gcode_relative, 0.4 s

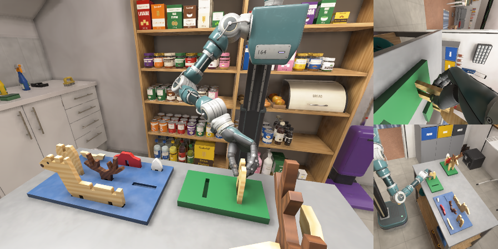R 529 -66 84, 76 6 -64, -15 98 -9, 11, tips 13 33 124, 21 59 126, 4 58 125, -13 55 123, -28 55 110. Base. Camera 959 -106 425, -87 -27 -41, -29 96 0

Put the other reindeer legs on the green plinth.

G91 G1 X-0.1 Y-2.0 Z52.7 A0.0 B0.0 C0.0 S33.5
M100 (thumb) 2.0 -13.5 0.3
M100 (index) 0.0 13.6 0.2
M100 (middle) 0.0 13.8 0.1
M100 (ring) 0.8 13.7 -0.9
M100 (little) 0.0 14.8 -0.1
